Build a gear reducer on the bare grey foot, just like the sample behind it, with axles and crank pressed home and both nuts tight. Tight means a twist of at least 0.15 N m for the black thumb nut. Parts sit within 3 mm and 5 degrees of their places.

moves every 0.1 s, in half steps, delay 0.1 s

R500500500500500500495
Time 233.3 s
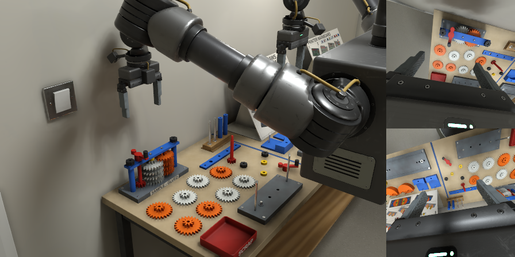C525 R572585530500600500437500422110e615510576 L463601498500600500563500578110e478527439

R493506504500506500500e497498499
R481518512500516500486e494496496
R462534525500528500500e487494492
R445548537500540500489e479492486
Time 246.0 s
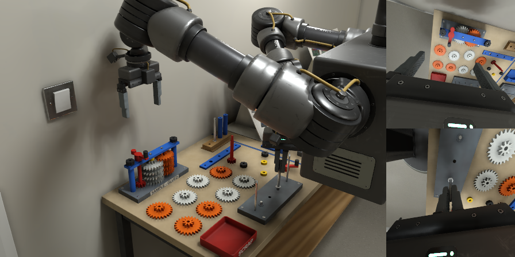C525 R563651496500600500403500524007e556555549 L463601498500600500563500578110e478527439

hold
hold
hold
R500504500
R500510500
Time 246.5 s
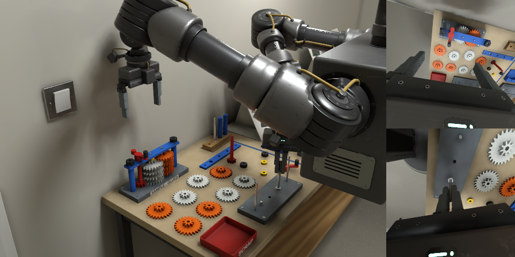C525 R563651496500600500403500524007e556556550 L463601498500600500563500578110e478527439

R500512500
R500512500
hold
R500508500
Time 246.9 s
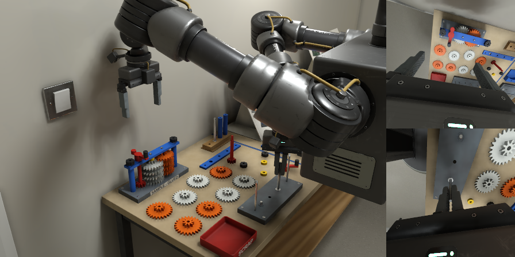C525 R563653496500600500403500524007e556557550 L463601498500600500563500578110e478527439

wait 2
R500502500
R500498500
R500496500
hold
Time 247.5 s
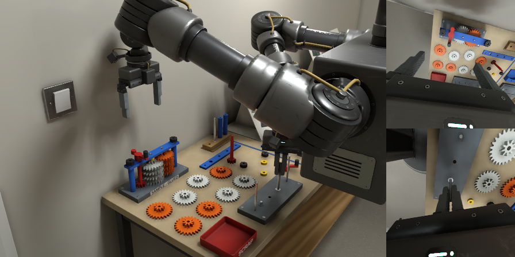C525 R563653496500600500403500524007e556557550 L463601498500600500563500578110e478527439

hold
R500498500
R500500500500500500515
R500500500500500500511
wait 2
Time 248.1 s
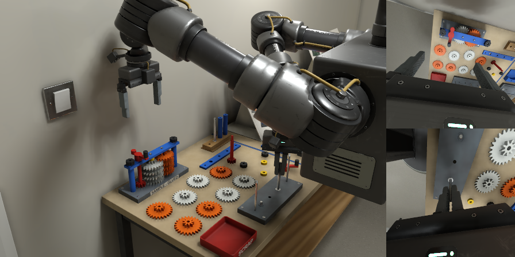C525 R563653496500600500403500524013e556557550 L463601498500600500563500578110e478527439

R502496499
R502480499
R500462500
R499440503
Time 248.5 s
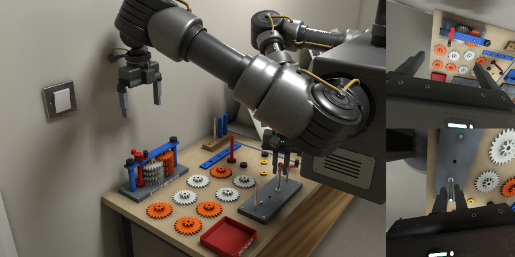C525 R563651496500600500403500524018e556556550 L463601498500600500563500578110e478527439

R496428508500502500500 L502500499500502500500
R487440525500506500500 L509504503500512500500e505492503
R476466548500510500505e543462547 L520510508497526499495e513484508
R461486576500516500500 L534518514497544497500e525474517
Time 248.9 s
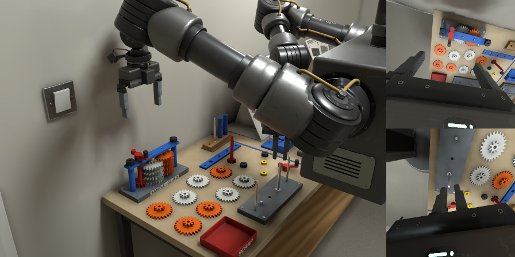C525 R562639498500600500403500526018e560544552 L463602498500600500565500576110e479527439

R450494594500520500503 L544522519495558497490e533468525
R447500601499522498500 L550528519494568496500e533476531
R445500602500522500500 L551528521492572496496
R445502602500522500500 L550530519493574498500
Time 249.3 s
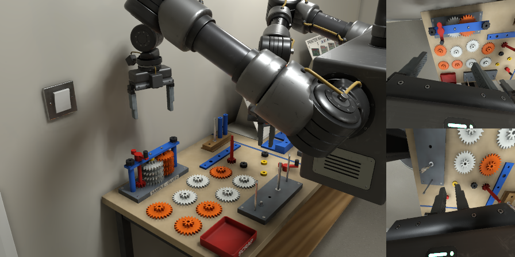C525 R552637514500600500407500538021e571542566 L471606501502600496588500547100e484522444

R447502601501522502500 L550528519494574500496
R447502601501522502500 L550528519494574500500
R447500601503522501503 L550528519494572500496
R445500602502522499500 L551530521494572500500e537496543
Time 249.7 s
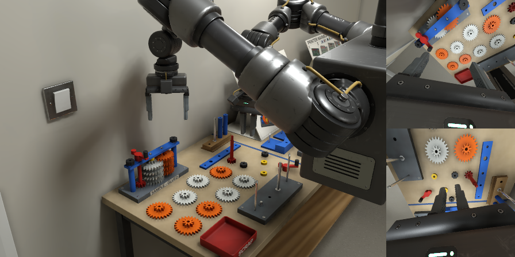C525 R541637535500600499414501551021e580545575 L481612506499600491600501497092e490521452

R445500602502522499504 L549530522492574502496
R445500602501520502500 L549528520492574502500
R445500602501520502500 L549530522495574504496
R447500597501520502500 L549528522495572504500e529510533
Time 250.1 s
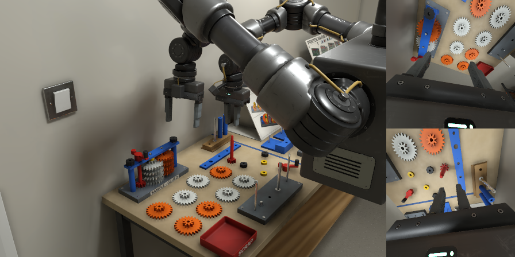C525 R530637556501600500423501564025e582546577 L491618510493599488585500447084e498521461

R447500591503520501500 L550530524496574506496e530512534
R456500573503516501500 L550530524496574506500e525516532
R469500552503512501500 L548528524498572507496e522516529
R482500529 L550528524498572507500e517522526
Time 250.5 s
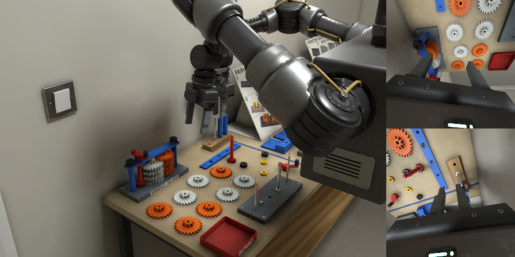C525 R520638574500600499432501573025e578548574 L501624515483598491548500412076e504523468

R491500511 L550528526500572506496e516522524
R497500503500502500500 L552530525500574506500e518520524
R500500500 L550530526500574506495e511524522
L551530528502574506500e513522521
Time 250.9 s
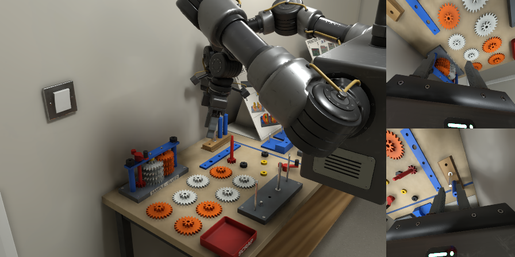C525 R517638578500600500434500575025e576549573 L511630520476597500499500400068e507527473

L551528528502574508496e516516518
L553528527504574507500e509522516
L555528526504572505496e496534514
L555530528506572504500e482546510
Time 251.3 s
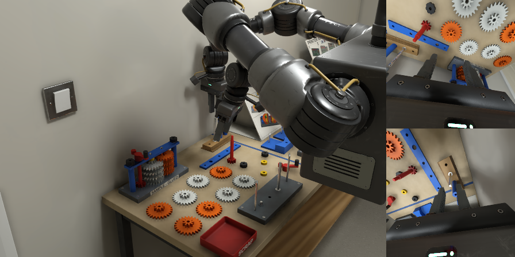C525 R517638578500600500435500576025e576550573 L522636526475596514449500414059e510531477

L555530528506574504496e486542509
L555530526508574504500e494528506
L555528526507574502496e493526504
L559528525507574502500e479542500
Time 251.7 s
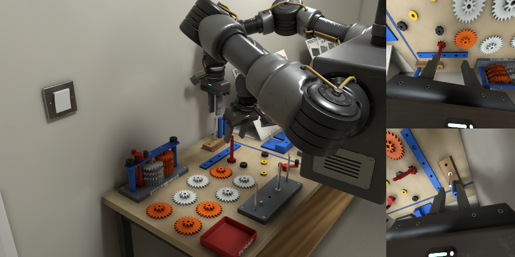C525 R517638578500600500435500576025e576549573 L532642532483594528414500449051e508539479

L559528527507574502496e477550501
L561530525508576499500e481542500
L558530523508574499496
L560528523508574498500e485546501
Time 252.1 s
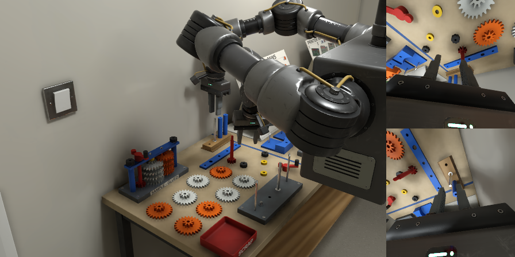C525 R517638578500600500435500576025e576549573 L544648537499593537400500499043e505547480

L559528521508574498497e483556499
L552528517505566496500
L545528515505556496500
L533534510503540497500e502544506
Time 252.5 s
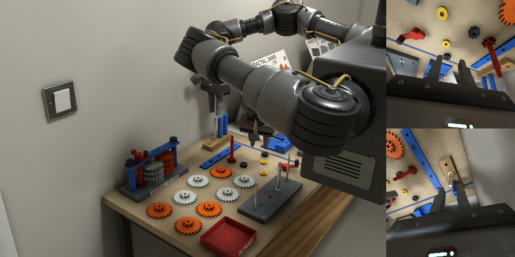C525 R517638578500600500435500576025e576549573 L556653542519591537411500546036e503557481

L518538505504524499500e494554500
L508530499e493542498
L502514499500502500503e496520499
Le503504501
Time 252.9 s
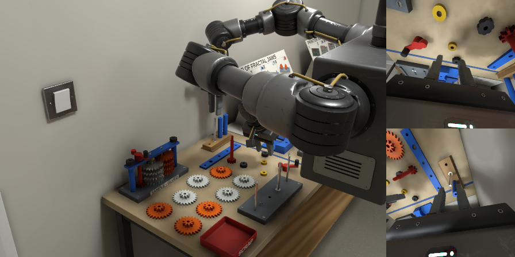C525 R518638578500600500435500576025e576550573 L560660543527590534422500563036e503565481

L500500500500500500500
L500500500500500500496
hold
hold
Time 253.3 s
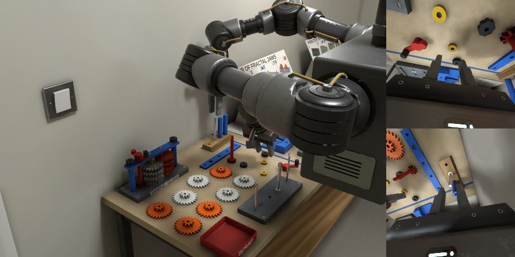C525 R518638578500600500435500576025e576549573 L560661543528590534422500563039e503566481

L500500500500500500506
hold
hold
L499516498
L499532498
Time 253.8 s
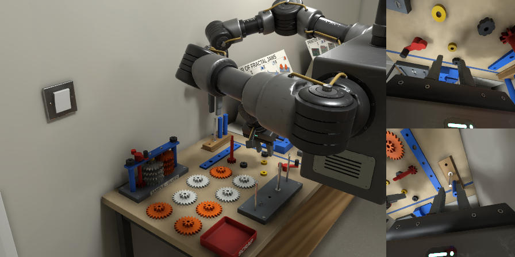C525 R518638578500600500435500576025e576549573 L560661543528590534422500563035e504566481

L501542497e499542498
L501540497e496552495
L499528498e496540495
L499514498
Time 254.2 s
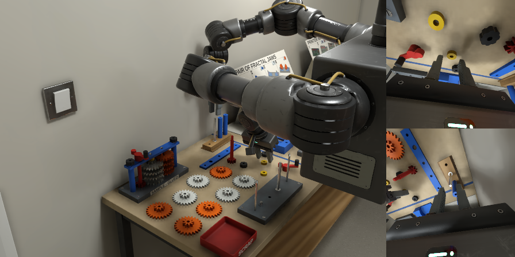C525 R517638578500600500435500576025e576549573 L560668543528590534422500563035e503573481

hold
hold
hold
L500500500500500500465
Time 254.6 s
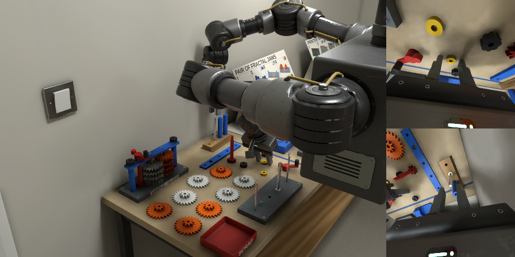C525 R517638578500600500435500576025e576549573 L560670543528590534422500563035e503576481

hold
hold
hold
hold
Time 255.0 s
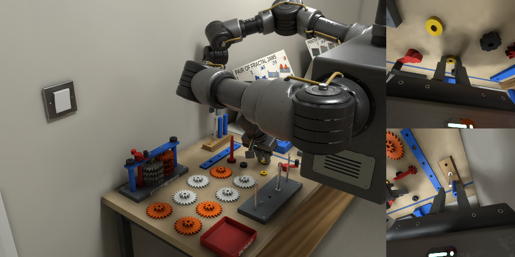C525 R517638578500600500435500576025e576549573 L560670543528590534422500563020e503576481

hold
L500490500
L499472498
L499450492500502500500
L502428480500504500500
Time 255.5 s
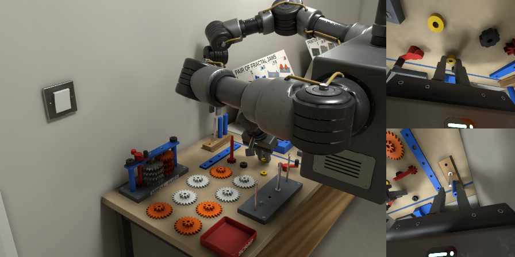C525 R517638578500600500435500576025e576549573 L560666543528590534422500563019e503574481

L502416461500506500500
L504414442500510500500
L505422425500512500500
L506430416498514501500
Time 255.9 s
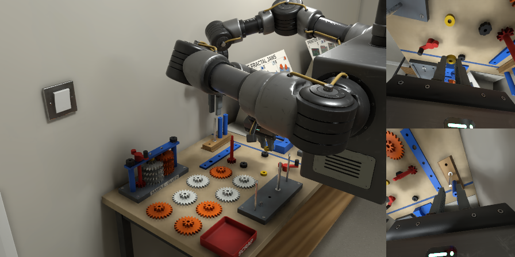C525 R517638578500600500435500576025e576549573 L561650534529590533426500567019e498562477

L505442406497516499500
L507456397497518499500
L506474395499518498500e469470462
L506490395500518500500
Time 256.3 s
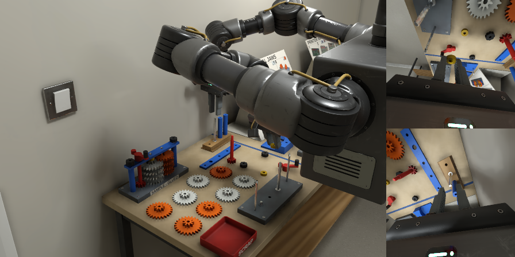C525 R518638578500600500435500576025e576549573 L562639515533590530433500574019e491552469

L505502406498514501500
L504506429498512501500
L504506454
R500500500 L503504478
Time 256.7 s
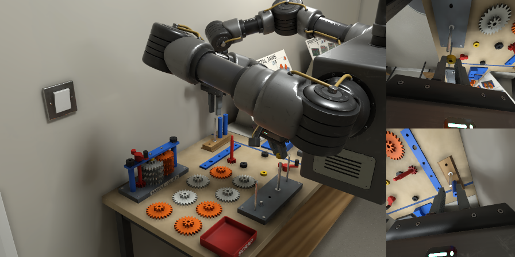C525 R517638577500600500435500576025e576549573 L564639498535590526441500580019e486550464

L501500491500502500500
L499500498
hold
hold
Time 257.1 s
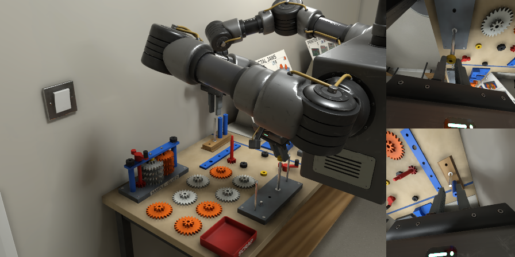C525 R517638578500600500435500576025e576549573 L564639497535590526442500581019e485550463

L500508500
L500514500
L499518498
L499516498
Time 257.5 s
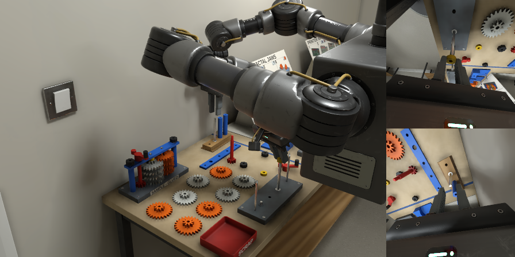C525 R517638578500600500435500576025e576549573 L564641497535590526442500581019e485552463

L500510500
hold
hold
hold
L500516500
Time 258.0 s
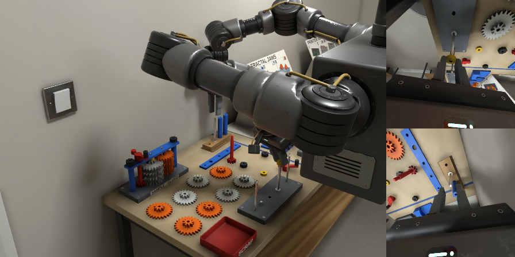C525 R517638578500600500435500576025e576549573 L564643497535590526441500581019e485554464

L500536500
L500562500
L500574500e497572505
L500578500e500574500
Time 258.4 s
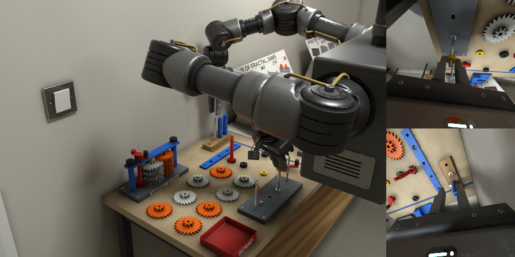C525 R517638577500600500435500576025e576549573 L564649496535590526442500581019e484561464

L500568500e501566497
L500550500e499548496
R500502500 L500534500500500500515
R500514500 L500516500500500500512
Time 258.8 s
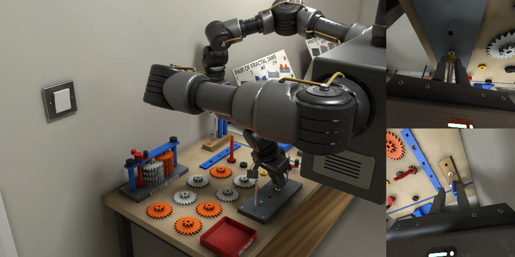C525 R517638577500600500435500576025e576549573 L564663496535590526441500581019e484574464

R499528498 L500502500
R499540498 L500482500
R498546501 L500460500
R500544500 L500432500
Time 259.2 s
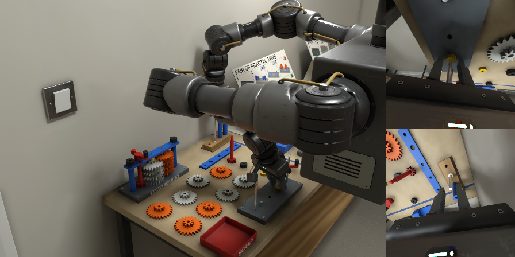C525 R517642577500600500435500576025e575553573 L564664497535590526442500581031e484575464

R500538500 L502410499
R500524500 L500400500
R500512500500500500475 L496406499498498501504e506400492
L479434499497496503500e498420482
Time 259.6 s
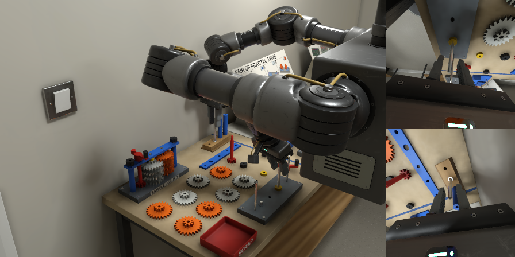C525 R517650577500600500435500576025e574558573 L564648497535590526441499581031e484559464

R499496498 L457462497496494506500
R500480500 L427492494490488509500
R500460500 L403510493489484512500
R500432500 L389520494488480514500
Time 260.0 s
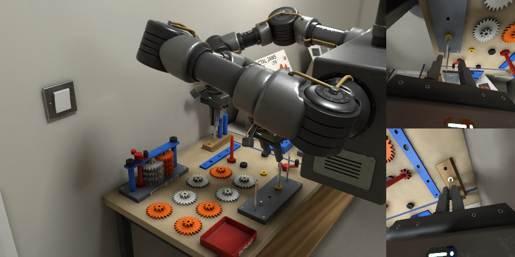C525 R517649577500600500435500576007e574557573 L556639496531592524438500578035e483547459

R500412494 L382520492487480517504
R504408480500496500500 L381520490485480518500e482482464
R507426458500492500500 L383520489484480516506
R511454431500484500500e510452492 L382520492484480516500
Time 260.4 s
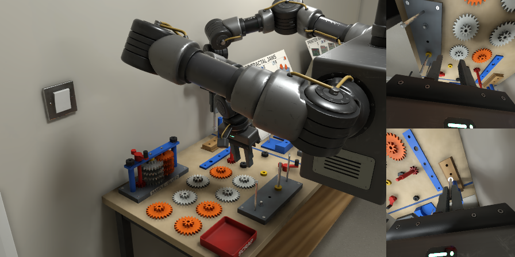C525 R517634576500600500434500575007e576547573 L533643494518597519428500569040e477545450

R512482408500480500500e501456485 L384520491483480514503
R515498392499478498500e494468483 L381520490483480514500
R520504386499478498500e488484483 L386522491483480512500
R524508385499476498500e487494485 L400534490485482511500
